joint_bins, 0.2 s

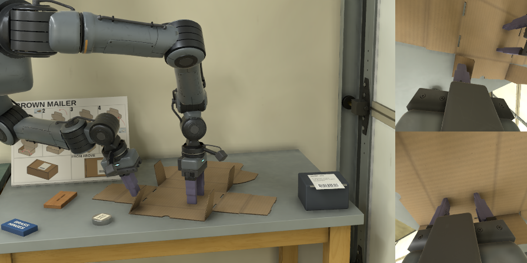R joints 84 26 -127 78 -50 2 25, 514 -220 835, 0 0 -100, 87 49 0, 60. L joints 22 -2 -79 91 27 -90 84, 351 -146 877, 38 -5 -92, 47 -85 24, 0. Torso joints 512. Base. Camera -609 -1456 1471, 65 71 -26, 73 -68 -3

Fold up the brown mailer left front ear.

128 128 128 128 128 128 128 163 124 121 132 111 126 140 126 1 128 128 128 128
